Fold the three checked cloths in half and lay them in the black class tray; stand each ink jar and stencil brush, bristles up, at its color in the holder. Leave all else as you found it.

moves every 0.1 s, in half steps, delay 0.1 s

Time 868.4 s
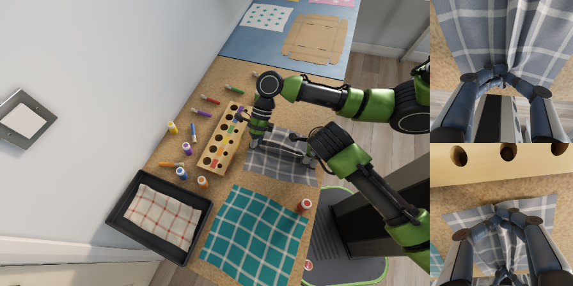C559 R524663346501600502542498591000t500492641i512501644m488503643e612605329 L566663325499600497542503591000t500510642i512499645m488495642e601605236

R502452500m500488494 L500452500m500507497
R502452500i500484492 L500452500t500482491i500519490
R502452500498500500500 L502452500502500500500i500519490m500508496
R502450498 L502450500
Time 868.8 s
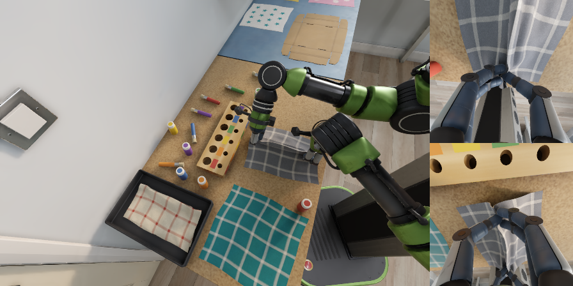C559 R525656346501600502542498591000t500492641i512501644m488503643e612605329 L565656325499600497542503591000t500510642i512499645m488495642e601605236

R502450498 L502452500
R500452498 L502452500t500482491
R500452498 L502452500
R500452500 L502452500
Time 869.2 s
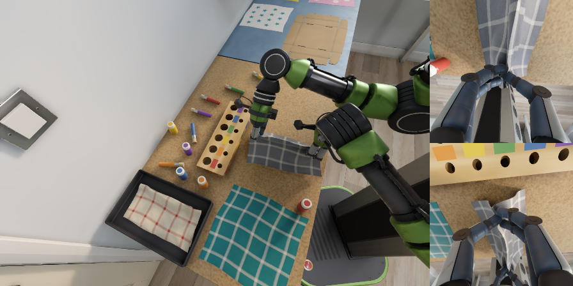C559 R524646346500600501542499591000t500492642i512501644m488503643e610605329 L565647325499600498542502591000t500510642i512499645m488495642e600605237

R502454500 L502456500
R502460500 L502460500
R502468498 L502468500i500520490
R502478498 L502478500
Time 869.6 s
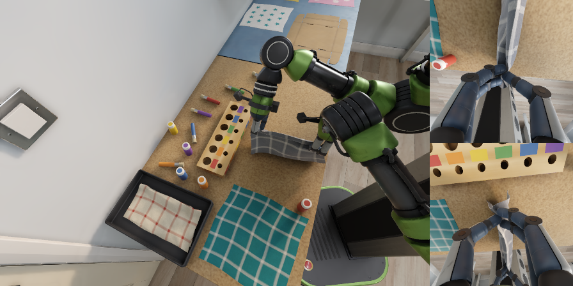C559 R524639346500600501542499591000t500492642i512501644m488503643e609605330 L565639326499600498542502591000t500510642i512499645m488495642e600605238

R502486498 L502488498
Lt500481490
hold
hold
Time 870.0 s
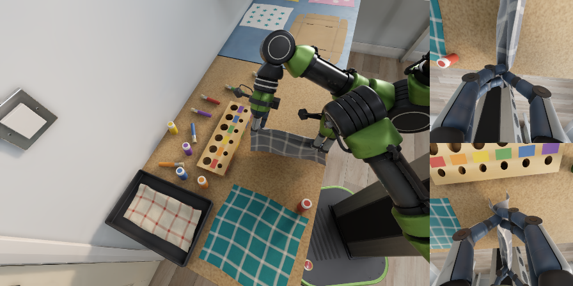C559 R524637346501600501542499591000t500492642i512501644m488503643e608605330 L565637326499600498542502591000t500510643i512499646m488495642e599605239

hold
hold
hold
L502500498
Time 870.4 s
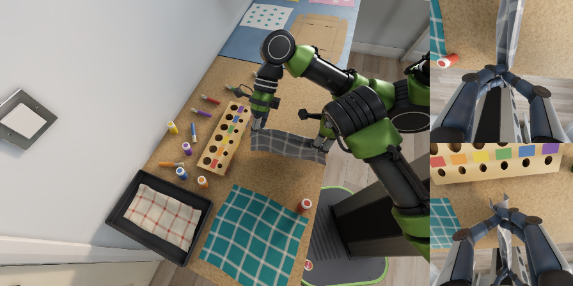C559 R524637346501600501542499591000t500492642i512501644m488503643e608605330 L565637326500600498542502591000t500510643i512499646m488495642e599605239

hold
hold
hold
hold
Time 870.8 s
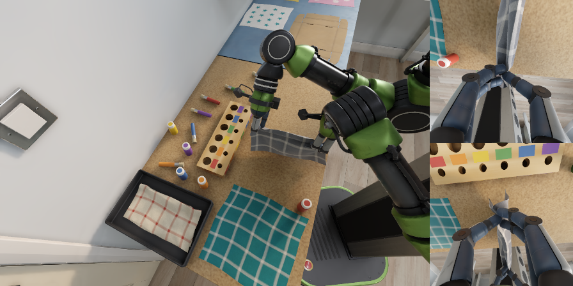C559 R524637346501600501542499591000t500492642i512501644m488503643e608605330 L565637325500600498542502591000t500510643i512499646m488495642e599605238

hold
hold
hold
hold
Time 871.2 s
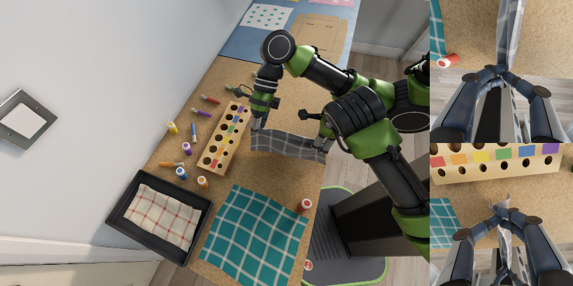C559 R524637346501600501542499591000t500492642i512501644m488503643e608605330 L565637325500600498542502591000t500510643i512499646m488495642e599605238

hold
hold
hold
hold
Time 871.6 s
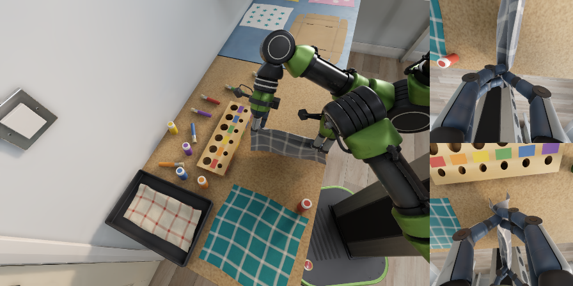C559 R524637346501600501542499591000t500492642i512501644m488503643e608605330 L565637325500600498542502591000t500510643i512499646m488495642e599605238

hold
hold
hold
hold
R499490494501500504500 L499490494502500502500
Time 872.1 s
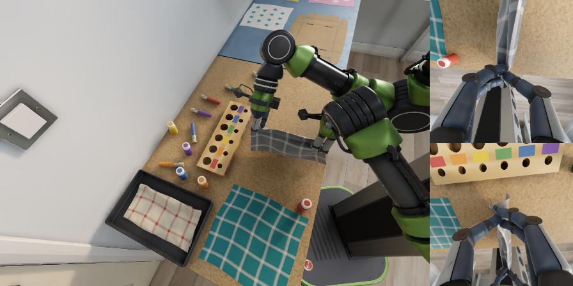C559 R524637346501600501542499591000t500492642i512501644m488503643e608605330 L565637325500600498542502591000t500510643i512499646m488495642e599605238

R495480491501500506500 L495480491505500503500
R490468485503500510500 L490468485507500507500
R485458482506498511500 L485458482508500511500
R479452477506498515500 L478450475508500515500
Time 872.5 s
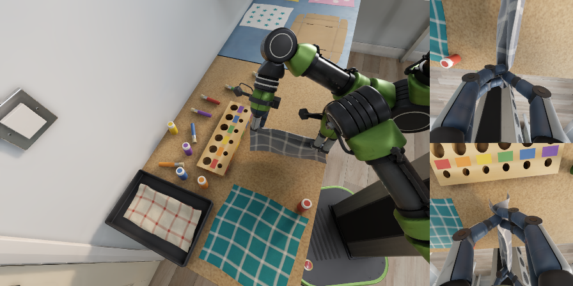C559 R523634344498600501542500591000t500492642i512501644m488503643e608605330 L564635324498600500542501591000t500510643i512499646m488495642e600605237

R472448473506500517500 L472446470508500515500
R463454467504500518500 L463452463508500515500
R454462458504500516500 L454462456508500513500
R445470451502500514500 L445470449508500513500
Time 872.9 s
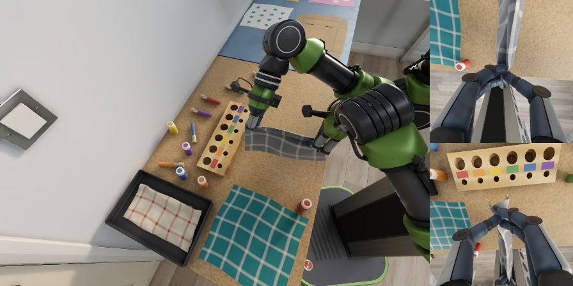C559 R517625339487599505542500591000t500492642i512501644m488503643e607605332 L558625319488599506542500591000t500510643i512499646m488495642e601606234

R438474446502500514500 L438476444506500511500
R433476440502500514500 L433480440506498511500
R429480439502500512500 L429482439504500512500
R427482435502500512500 L427484437503500510500
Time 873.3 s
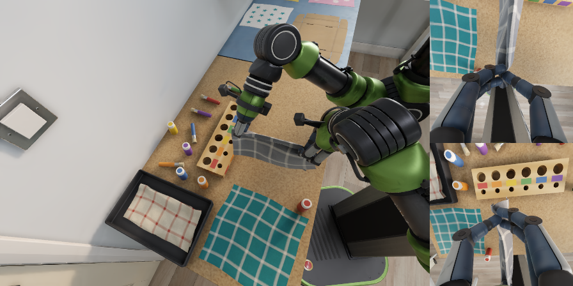C559 R506621330480598507542502591000t500492642i512501644m488503643e600606335 L547621310482598510542499591000t500510642i512499646m488495642e602606231

R423484436501500510500 L425486436503500510500
R420486434499500510500 L420488434
R421488436499500508500 L420490434501500508500
R421492438499500508500 L421492438501500508500
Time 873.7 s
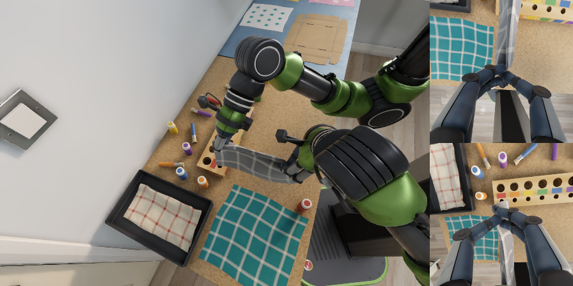C559 R492618319475596508542504591000t500492642i512501644m488503643e588606335 L533619299477597512542499591000t500510642i512499646m488495642e599606231

R421494440499500508500 L421496440501500508500
R422496442497500508500 L422498442
R422498444497500508500 L422500444501500506500
R422498446497500508500 L422500446499500506500
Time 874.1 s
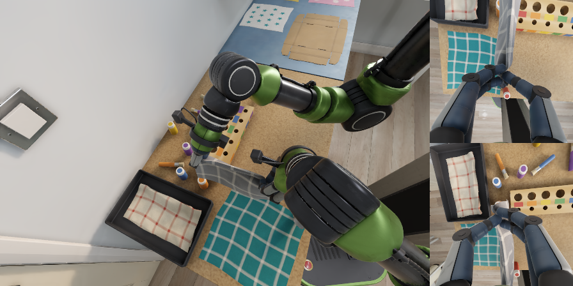C559 R478618309471595507542506591000t500492642i512501644m488503643e576604332 L519618288474596513542499591000t500510642i512499646m488495642e594605231

R420500446497500508500 L420502446499500506500
R418500448495500509500 L418502447497498506500
R418502448493500509500 L418502447497498506500
R417502451493500507500m500488494 L416502449497500506500i500520489m500508496
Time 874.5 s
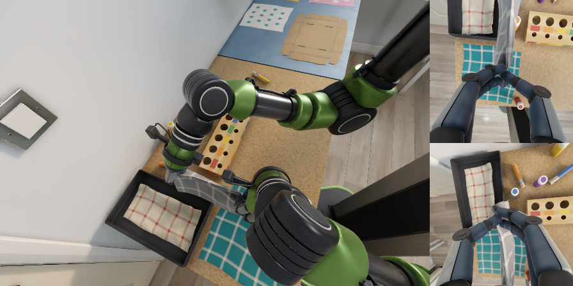C559 R465618301468594506541509591000t500492642i512501644m488503643e568602329 L506619280471595513542501591000t500510642i512499646m488495642e588604232

R417502453493500507500 L417504451497500505500
R417502453493500507500 L417504453495500505500
R417504455493500509500t500517491 L417506455495500505500
R417504457493502507500 L417506457495500507500
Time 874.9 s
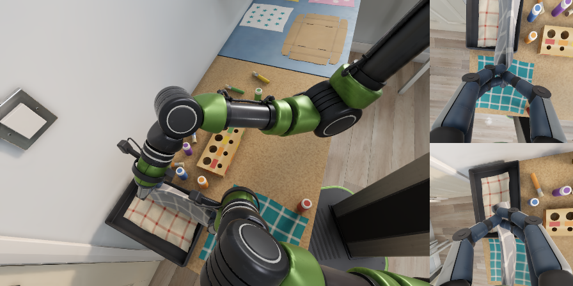C559 R449619291464593501541515590000t500492642i512501644m488503644e555596325 L489620271468594510542504591000t500510642i512499646m488496642e576601232

R418506459493502507500 L417506457
R418506463493500507500 L420508460497500506500
R420508464495500507500 L420508464
R425512470495500507500 L427514469499500504500
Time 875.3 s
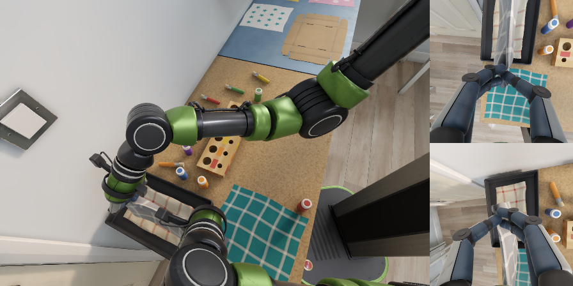C559 R434620284461592498541519589000t500492642i512501644m488503644e544589322 L475622263465593508542507591000t500510642i512499646m488496642e566597231

R432518475495500507500i500484491 L432518475499500504500
R441524480 L440524478499500504500
R449526485497500505500 L449526483499500504500
R458524488 L458526488
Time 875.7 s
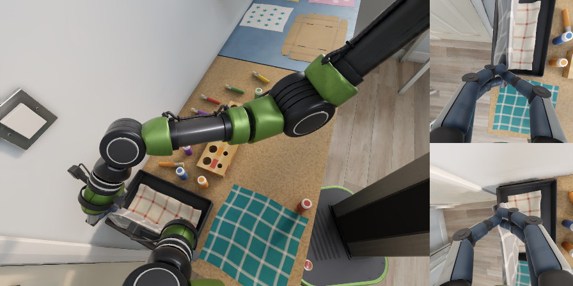C559 R423623280458591496540522589000t500492642i512501644m488503644e537584320 L464625259464593508542508591000t500510642i512499646m488496642e560593230

R464522491499502504500 L466524490
R473516494 L475518493498500502500
R481512494 L483514496
L492506497
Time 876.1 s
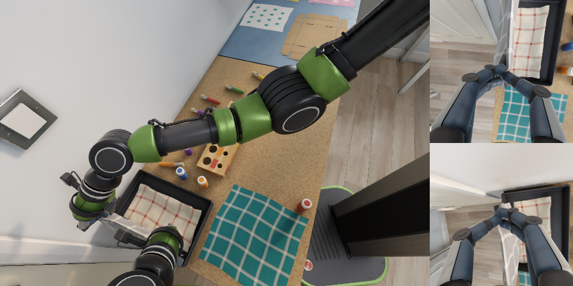C559 R415628278457590495541524588000t500492642i512501644m488503644e530577318 L456629257463593507541510591000t500510642i512499646m488496642e555590230

hold
L502498500
hold
hold
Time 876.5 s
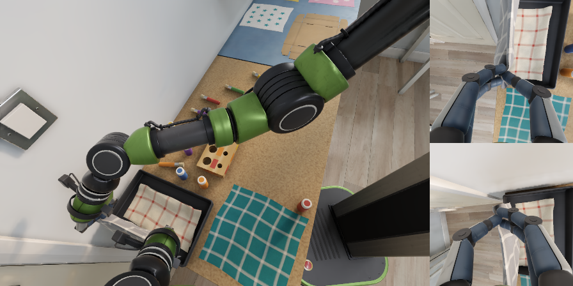C559 R414629277456590495541524588000t500492642i512501644m488503644e530577318 L455630257463592507541510590000t500510642i512499646m488496642e554590230

hold
hold
hold
hold
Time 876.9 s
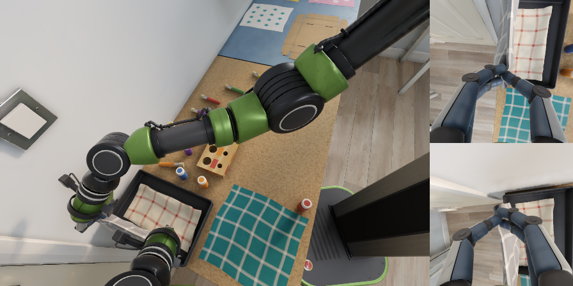C559 R414629277456590495541524588000t500492642i512501644m488503644e530577318 L455630257463592507541510590000t500510642i512499646m488496642e555590230

hold
R502504500 L502502500
R502510500 L502508500
R500518502 L502514502500500502500
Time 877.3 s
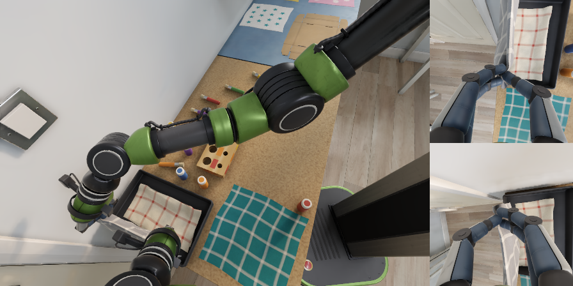C559 R414630277456590495541524588000t500492642i512501644m488503644e530576318 L455631257463592507541510590000t500510642i512499646m488496642e555590230

R500524502 L502520502
R502532502 L502526502
R502536502 L504530501
R505536503 L505530503
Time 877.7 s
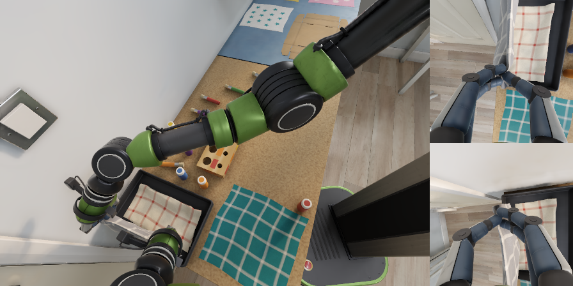C559 R414635278457590495541524588000t500492642i512501644m488503644e529575317 L455635257462592507541510591000t500510642i512499646m488496642e555591230

R505534505 L507532507
R508532515 L510530515502500500500
R511528525 L513530524504500499500
R516528532502500500500 L516528530506500497500
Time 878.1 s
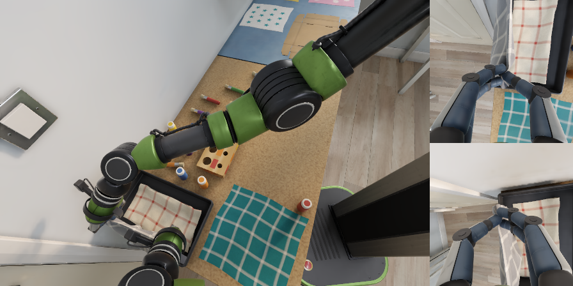C559 R415641280457590495541524588000t500492642i512501644m488503644e529576318 L456641259462592508541509591000t500510642i512499646m488496642e556591230

R519526534 L519526534
R519528534504500497500 L519528534506500497500
R516528532 L518530532
R516530530504500499500 L516530528506500499500
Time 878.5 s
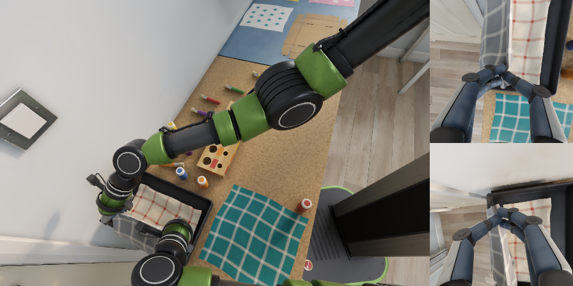C559 R417646285457590497541522589000t500492642i512501644m488503644e531578321 L459646265464593510541506591000t500510642i512499646m488496642e558592232

R516532528504500499500 L516532526
R516532528504500499500 L516532528506500497500
R516532528 L516532528
R516532528504500497500 L516532528504500497500
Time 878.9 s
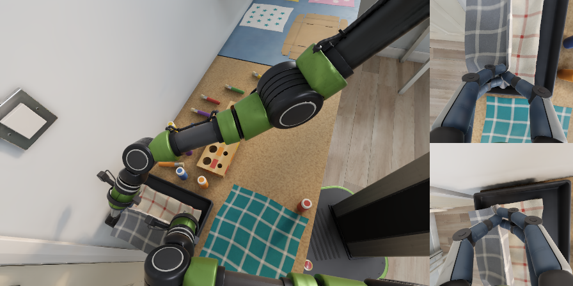C559 R420652290458591498541520589000t500492642i512501644m488503644e532580323 L461652270465593513541503591000t500510642i512499646m488496642e559593233

R516530528504500497500 L516532526504500499500
R516528528506500497500 L516530528
R516528530 L516528530504500499500
R516524530506500499500 L516524530
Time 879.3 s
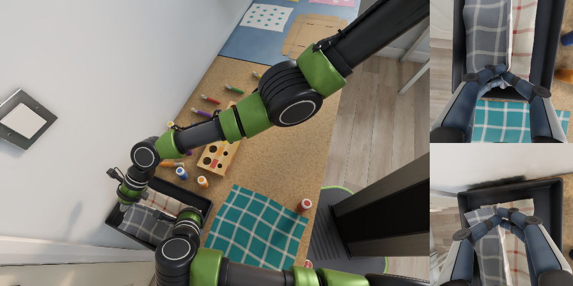C559 R422658295459591501541517590000t500492642i512501644m488503644e533581324 L463658275465593515541501591000t500510642i512499646m488496642e560593234

R516522530506500499500 L516522530
R516516528508500497500 L516518530
R516514528510500497500 L516514528
R513510524510500497500 L515510524
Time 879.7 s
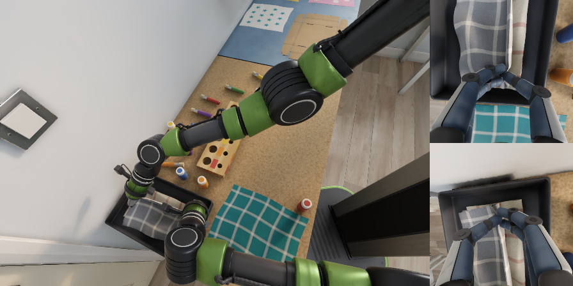C559 R424661300460592504541514590000t500492642i512501644m488503644e534582326 L465661280466593515541500591000t500510642i512499646m488496642e560593236

R513506520510500497500 L513508520
R510502517508502497500 L510506517
R508502511506502497500 L508502511
R505500507 L507500505
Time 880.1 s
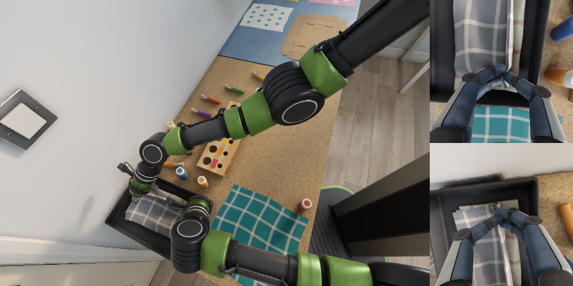C559 R426663303462592509542508591000t500492642i512501644m488503644e535583326 L467663283465593515541500591000t500510642i512499646m488496642e561593237

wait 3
Rt500516492i500484492 L502498500
R502496498t500509496i500493496m500495497 L502498502t500489495i500510494m500502499
Rt500494501i500510500m500510501 Lt500503500i500491499m500490503
Rt500484504i500519502m500517503 L504496501t500514503i500481500m500482504
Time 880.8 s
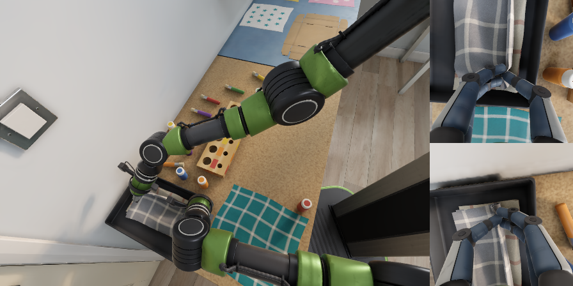C559 R426663304463592509542507591000t500492642i512501645m488503644e535583326 L467663284465593515541500591000t500510642i512499646m488495642e562594237

R502494498t500481504i500519502m500522503 Lt500517503i500478500m500480504
Ri500519502m500516502 Li500481501m500486502
R502494498t500494501i500510501m500508501 L502496500t500506501i500490501m500494501
R502496498i500505500 L502496502i500496501
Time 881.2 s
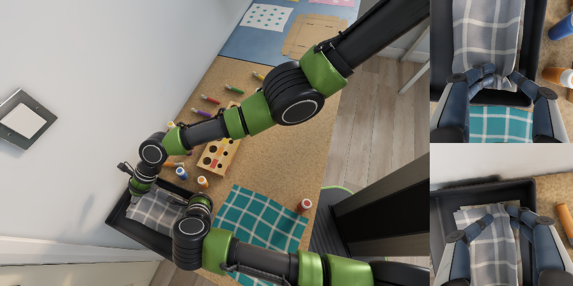C559 R426662304463592510542507590030t500475645i512521646m488523646e535583326 L468663284466593515541500591031t500525645i512478646m488476646e562594237

R502496498
R502492498 L502494502
R506480503 L505480505
R511466509 L510464511
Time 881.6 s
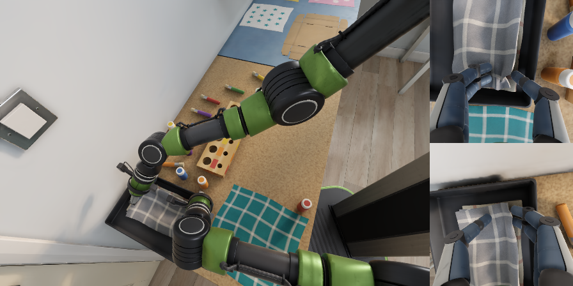C559 R426662304463592510542507590033t500474646i512524646m488524647e535583326 L468662284465593515541500591033t500526645i512476647m488476647e562594238

R518448514 L518446514
R526436515 L526436513
R534434510 L533434506
R540440501501500496500 L540440497500502498500
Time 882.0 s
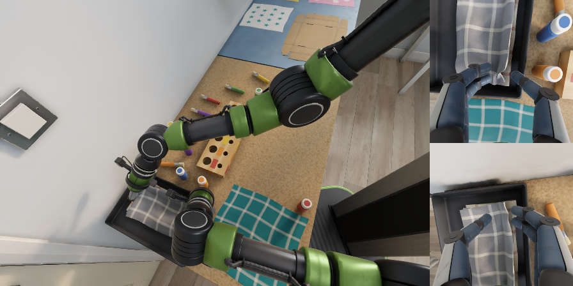C559 R428655305463592509542508591033t500474646i512524646m488524647e541588328 L470655287465593515541500591033t500526645i512476647m488476647e565595238

R551450489501500490500 L548450483497502492500
R556460478502502482500 L555462474494502485500
R555474476501502480500 L553474471492502483500
R547482477502502482500 L545484474492502483500
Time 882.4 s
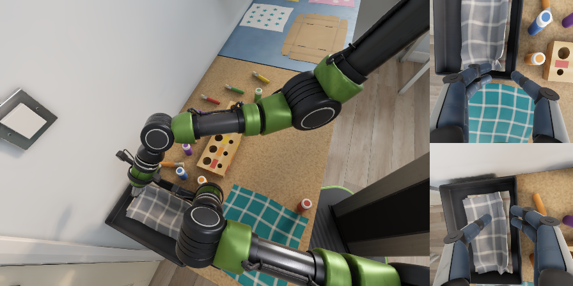C559 R437645304469595510543504590033t500474646i512524646m488524647e548592327 L479645284470594514542500591033t500526645i512476647m488476647e571598236

R532492486500500486500 L530492482
R517496494
hold
hold
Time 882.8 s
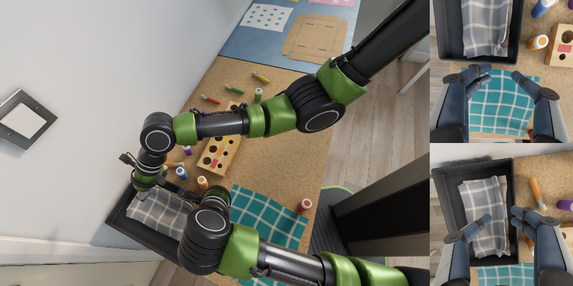C559 R442644302476597510543501590033t500474646i512524646m488524647e548593327 L483644281476596511543500590033t500526645i512476647m488476647e572599235

hold
hold
hold
L502498502
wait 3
R513498494t500496500i500504500m500504500 L513498494500500498500t500504500i500496500m500496500
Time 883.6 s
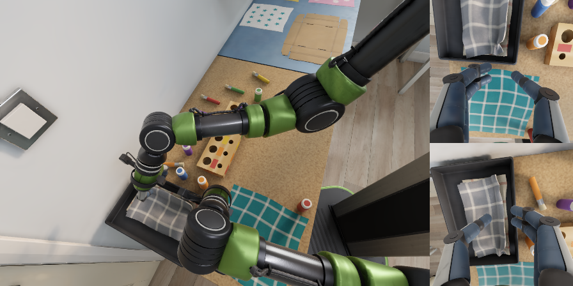C559 R442644302476597510543501590033t500474646i512524646m488524647e548593327 L484644281476596511543500590033t500526645i512476647m488476647e572599235

R528498486499502496500t500490500i500510500m500510500 L526498486497502496500t500510500i500490500m500490500
R549500477497502494500t500491500 L547500475497502492500t500509500i500491500
R564498469495502493500 L564500467495502491500
R578502463495502491500 L577502459494502489500
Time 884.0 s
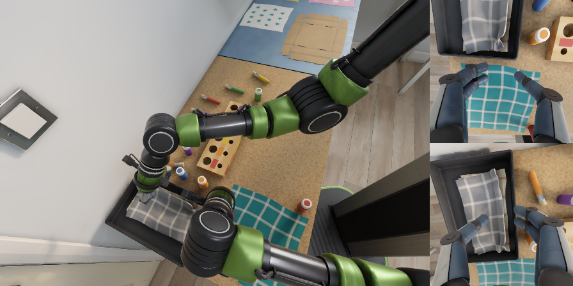C559 R447644299479597509544501590049t500466646i512532647m488532647e553595326 L488644279479597510544500590049t500534645i512468647m488468647e576601234

R581502461494502489500 L583504456494502489500
R583506460494502489500 L583508456494502489500
R581508461494502489500 L581510459494502489500
R582510463494502489500 L581512459494502489500
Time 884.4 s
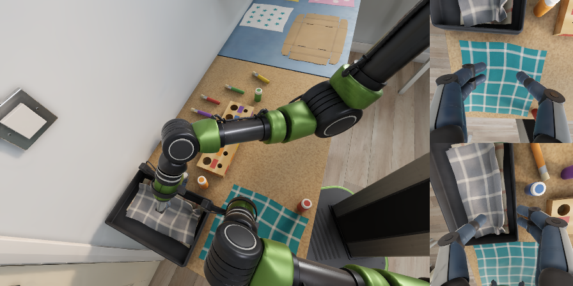C559 R461645292485599506545501589052t500465646i512534646m488534647e562599326 L502645271485599507545500589052t500535645i512466647m488466647e587604230

R580510463494502489500 L579512459494502489500
R580512463496502488500 L579514459492502489500
R580516463496502488500 L579516459492504489500
R581526461496502486500 L581524459492502489500
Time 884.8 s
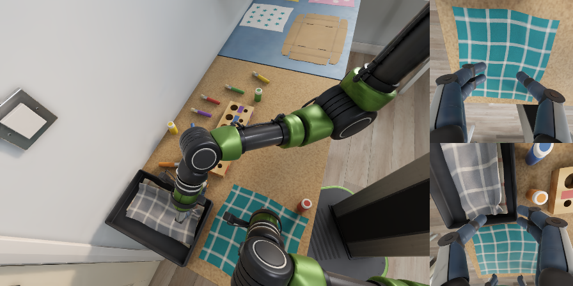C559 R475647286491600504546501589052t500465646i512534646m488534647e570602326 L516647264492600504546501589052t500535645i512466647m488466647e597606227

R581534461496502486500 L583534458492502489500
R574546464496502488500 L576544462495502491500
R563554471497502492500 L562552469495502493500
R542560482 L541556478
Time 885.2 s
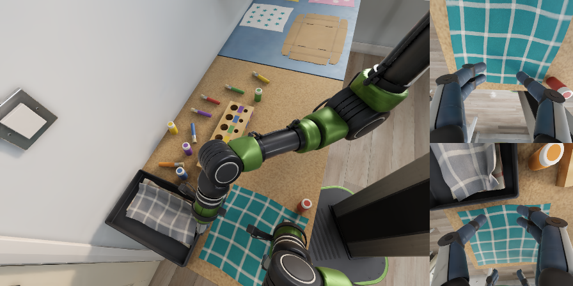C559 R487652280498600502547499588052t500465646i512534646m488534647e576604327 L528652258497600500547501588052t500535645i512466647m488466647e606606226

R525560491 L525558489497500496500
R512550496 L511550494
R506540499 L504540499
R502526500 L502526500
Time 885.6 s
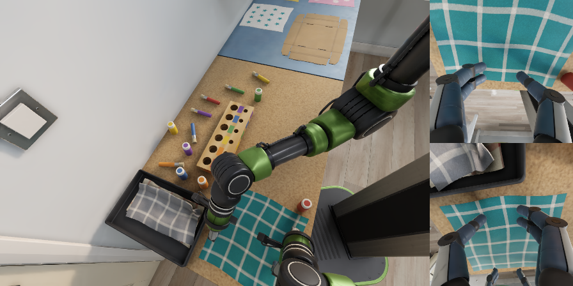C559 R492662277500600501547499588052t500465646i512534646m488534647e580604328 L534662255500600499547501588052t500535645i512466647m488466647e610606225

R502518500 L502518500
R502512500 L502512500
R502510502 L502510500
hold
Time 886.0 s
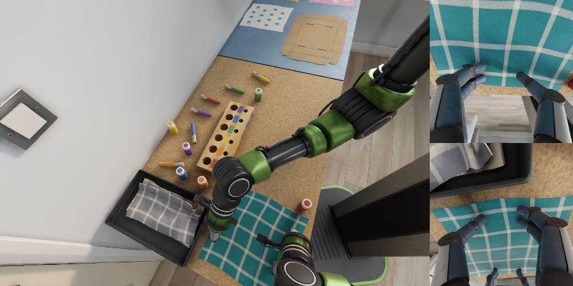C559 R492666277499600501547499588051t500466645i512534646m488534647e580604328 L534666255500600499547501588052t500535645i512466647m488466647e610606225

R502508502500500498500t500499500
hold
hold
Rm500499500
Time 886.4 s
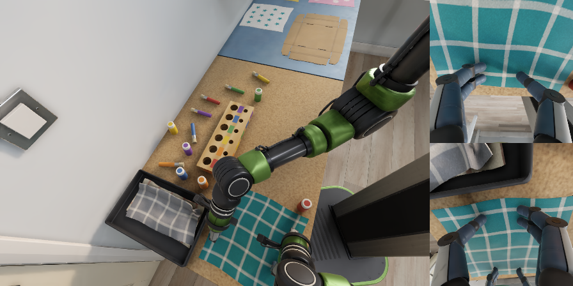C559 R492666277500600501547499588052t500466645i512534646m488535647e579604328 L534666255500600499547501588052t500535645i512466647m488466647e610606225

Lt500501500
Rt500504500i500495500m500495500 Lt500496500i500505500m500505500
R502506502
hold
Rt500500501i500495500 Lt500501500i500505500m500505500
Ri500495500m500495500 Li500505500m500505500
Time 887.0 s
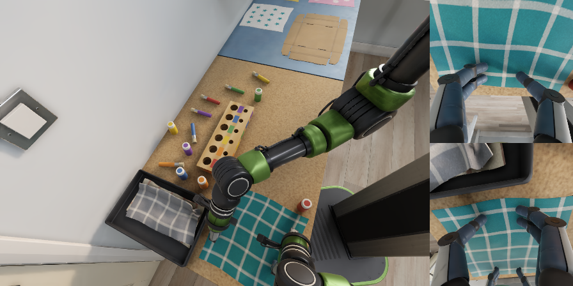C559 R492666277500600501547499588050t500466645i512532646m488534647e579604328 L534666255500600499547501588048t500534645i512470647m488468647e610606225

Rm500499500 Li500505500m500505500
Ri500495500m500501500 Li500505500m500505500
Rt500499500i500495500 Li500506500m500505500
Ri500495500 Lm500506500
Rt500499500i500495500 L503504504i500506500
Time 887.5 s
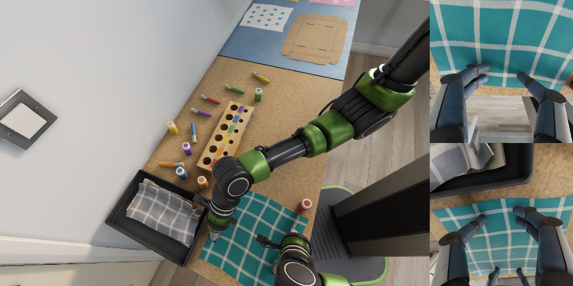C559 R492666277500600500547500588047t500466646i512527647m488533646e579604328 L534666255499600499547501588047t500536645i512473647m488470647e610606225

Li500506499
Ri500495500 Li500506499m500502499
Rt500505499i500496499m500496499 Li500506499
Rt500516497i500488497m500488498 Li500505500m500502499
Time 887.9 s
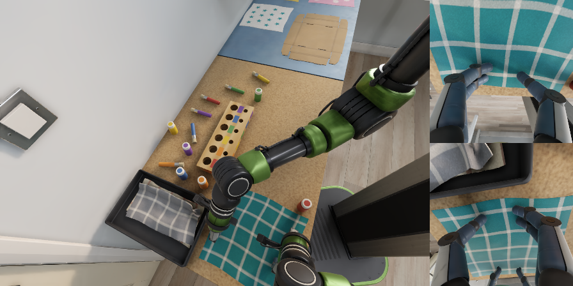C559 R492666277500600501547499588047t500466645i512527647m488533647e579604328 L534666255500600498547502588045t500535645i512478646m488470647e610606225

Rt500526492i500481494m500481495 Li500505500m500501499
Rt500527491i500478493m500480495 Li500504500
Rt500521492i500481494m500483495 Li500505500
Rt500513496i500486496m500487497 Li500505500
